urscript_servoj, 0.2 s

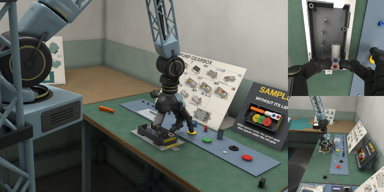R joints 21 38 -1 125 8 12 -13, 564 -199 40, 9 -2 -100, 96 -28 9, 15, tips 0 -21 158, 30 95 176, 0 17 161, -30 95 176. Torso joints 539. Camera -465 -759 579, 79 53 -32, 57 -82 5
servoj([0.3627, 0.6647, -0.0240, 2.1840, 0.1429, 0.2050, -0.2325])
rq_move(230)
set_thumb([0.000, -0.021, 0.158])
set_index([0.030, 0.095, 0.176])
set_middle([0.000, 0.017, 0.161])
set_ring([-0.030, 0.095, 0.176])
set_torso([0.539])

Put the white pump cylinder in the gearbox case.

servoj([0.3617, 0.6648, -0.0247, 2.1842, 0.1427, 0.2046, -0.2320])
rq_move(254)
set_thumb([0.000, -0.022, 0.158])
set_index([0.030, 0.096, 0.176])
set_middle([0.000, 0.016, 0.161])
